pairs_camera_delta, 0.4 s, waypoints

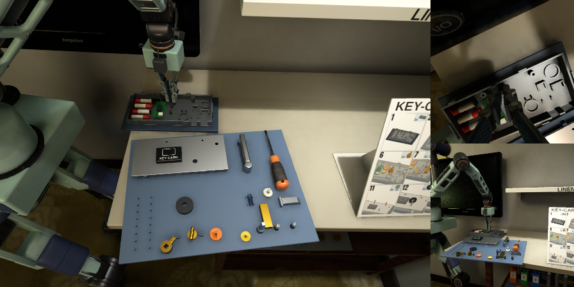R -141 -153 807, -2 59 81, 98 16 -9, 7. Base. Camera 613, 3 -59 -81

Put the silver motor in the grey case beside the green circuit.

position x=+0 y=+1 z=+1 rotation rx=-0.5 ry=+0.3 rz=+0.4 grip=+15 | base forward=+0 left=+0 turn_left=+0.0
